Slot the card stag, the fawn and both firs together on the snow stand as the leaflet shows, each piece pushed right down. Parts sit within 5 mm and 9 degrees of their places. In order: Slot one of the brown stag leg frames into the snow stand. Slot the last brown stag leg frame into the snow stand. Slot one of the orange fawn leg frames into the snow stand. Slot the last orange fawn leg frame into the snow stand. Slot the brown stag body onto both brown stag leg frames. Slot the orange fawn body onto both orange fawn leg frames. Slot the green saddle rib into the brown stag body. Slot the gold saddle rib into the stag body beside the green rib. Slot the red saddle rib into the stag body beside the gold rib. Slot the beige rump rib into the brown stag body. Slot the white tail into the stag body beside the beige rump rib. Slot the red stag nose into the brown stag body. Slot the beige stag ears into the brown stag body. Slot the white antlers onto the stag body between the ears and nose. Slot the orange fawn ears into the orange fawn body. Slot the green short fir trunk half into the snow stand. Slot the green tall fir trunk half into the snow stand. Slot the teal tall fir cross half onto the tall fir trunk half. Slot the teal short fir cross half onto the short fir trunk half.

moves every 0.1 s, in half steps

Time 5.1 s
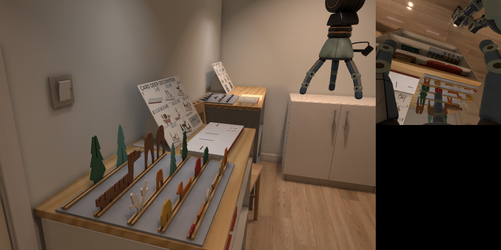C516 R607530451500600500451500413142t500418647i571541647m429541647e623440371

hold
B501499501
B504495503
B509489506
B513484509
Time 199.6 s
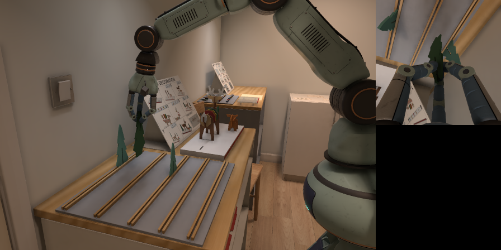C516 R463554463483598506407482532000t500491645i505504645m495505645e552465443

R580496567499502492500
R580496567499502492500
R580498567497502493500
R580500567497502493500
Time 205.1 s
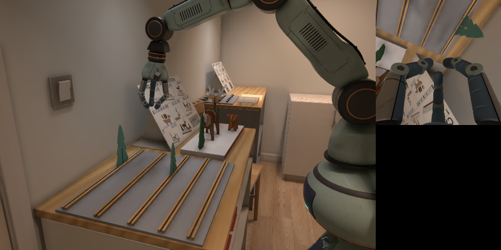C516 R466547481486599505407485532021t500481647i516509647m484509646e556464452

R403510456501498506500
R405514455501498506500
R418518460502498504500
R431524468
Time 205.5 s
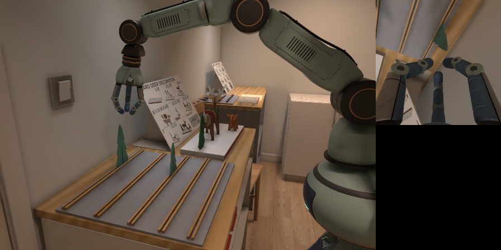C516 R447550472484598506407482531021t500481647i516509647m484509646e542478449

R453526479
R475524489499498503500
R491514495
hold
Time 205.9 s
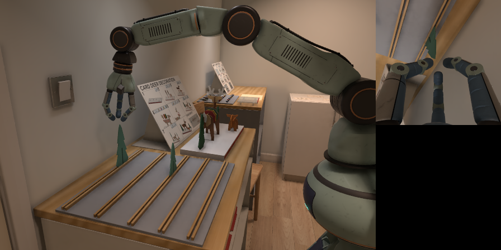C516 R442555470483598506406482530021t500481647i516509647m484509646e536486448

R500500500
hold
R500502500
R502510499
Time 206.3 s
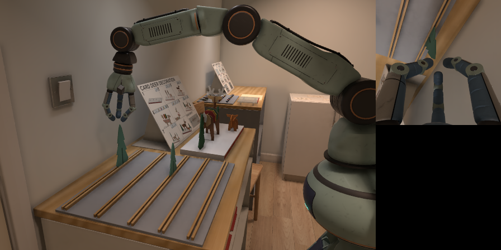C516 R442555470482598506407481530021t500481647i516509647m484509646e537486448

R504522498501502502500
R504532498
R502538499t500505500i495498500m504498500
R500536500
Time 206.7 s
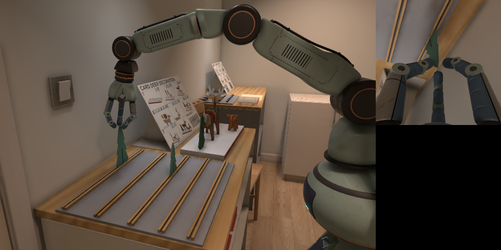C516 R442562470482598506407481531017t500484647i514508647m486508647e537486448

R500528500t500505500i495497500m504498500
R500514500t500505500i495497500m504498500
R500504500t500505500i495497500m504498500
Rt500505500i495497500m504497500
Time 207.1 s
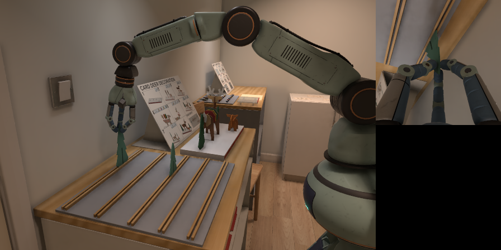C516 R442565470482598506407481531007t500489647i509506648m490506647e536486448

Rt500502499i498498498m501499499
Rt500513492i483489488m516490489
Rt500525483i471482474m529483475
R500498500t500532476i465478464m535479465
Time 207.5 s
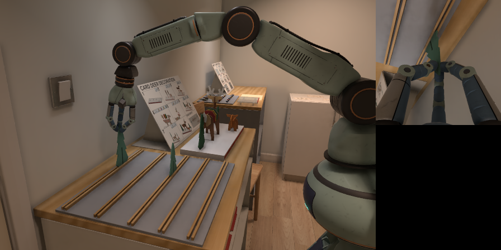C516 R442565470482598506407481531000t500491646i505505645m494505645e536487448

R500486500t500530477
R501472502
R511458506500496500500t500529478
R525450513500490500500m532480468
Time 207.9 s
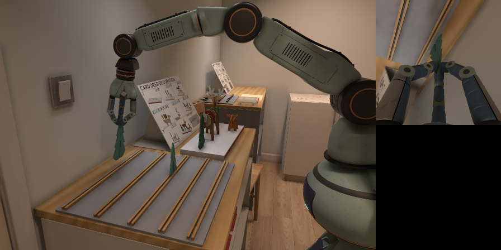C516 R444558471482598506406481529000t500491645i504505645m495505644e538484448

R539452518499480498500
R544458520500472496500
R547462523500466496500
R550464524498464496500
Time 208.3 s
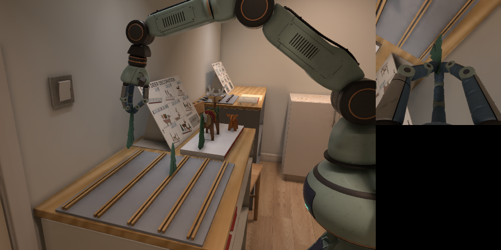C516 R454549475483598502402483507000t500491645i504505645m495505644e545474450

R551464525500464496500
R553464526500464496500
R553466525500464496500
R553468525500464496500
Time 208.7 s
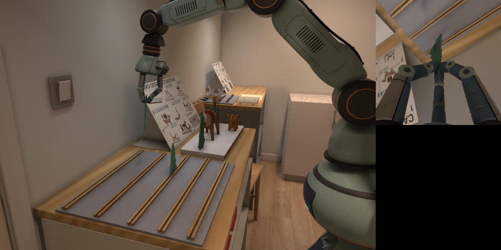C516 R465541480485599497403485480000t500491645i504505645m495505644e553466453

R553468526500464496500
R553468526500464496500
R553470525503464497500
R553472526503464497500
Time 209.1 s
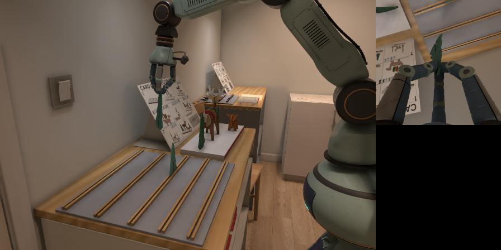C516 R477535486488599495412487454000t500491645i504505645m495505644e561460454

R555472526502462495500
R555472526502464495500
R555474526503464497500
R555474526503464497500
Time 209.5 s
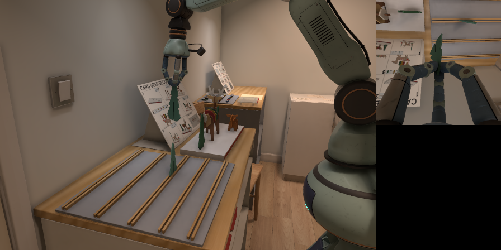C516 R490529491492600494428490431000t500491645i504505645m495505644e568455454

R558476527503464497500
R556478527503464497500
R558480527503462497500
R558482527503464497500
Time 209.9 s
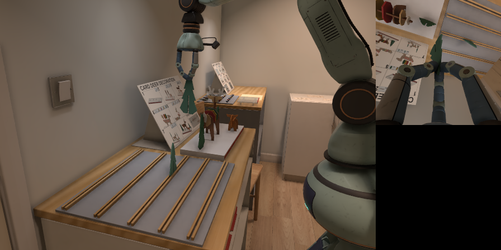C516 R503524497496600494450493414000t500491645i504505645m495505644e576451454

R556486527503470497500
R553492525502476499500
R541504519502486499500
R527512512502494499500
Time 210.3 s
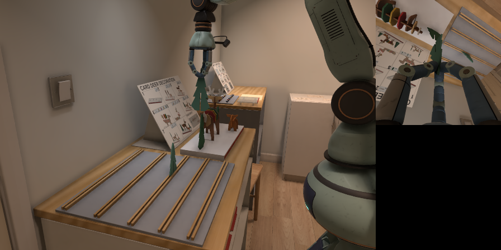C516 R513524502497600495464494407000t500491645i504505645m495505644e581449453

R511510506
hold
hold
hold
R501504502498500496500
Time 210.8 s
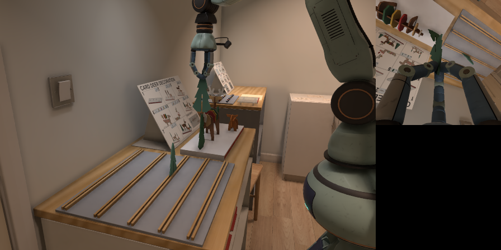C516 R514525502497600495464495407000t500491645i504505645m495505644e582448453

R501508502498498496500
R501512502
R501518502499500498500
R500526500
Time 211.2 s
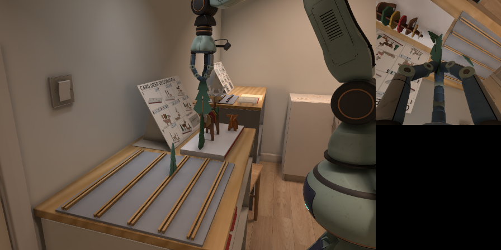C516 R514528503500600494465494407000t500491645i504505645m495505644e580449454

R500536500
R500546500
R500554500
R500552500
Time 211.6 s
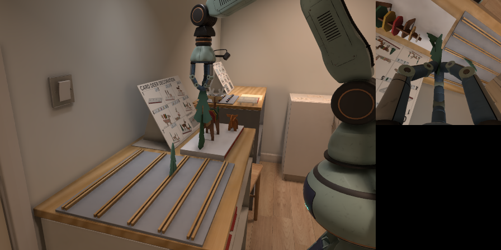C516 R514537503500600494465494407000t500491645i504505645m495505644e579450455

R500548500
R500534500
R501526497
R502528499
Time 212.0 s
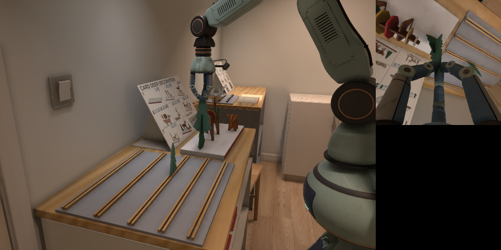C516 R514545503500600494465494407000t500492645i504505645m495505644e577451456

R502538499
R500556500t500528479
R497568499t500527481
R497556499
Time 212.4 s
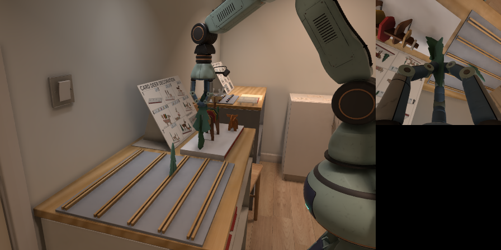C516 R514552503500600494465495407000t500493644i504506645m495506644e575453458

R499544498
R499530498
hold
Rt500528480
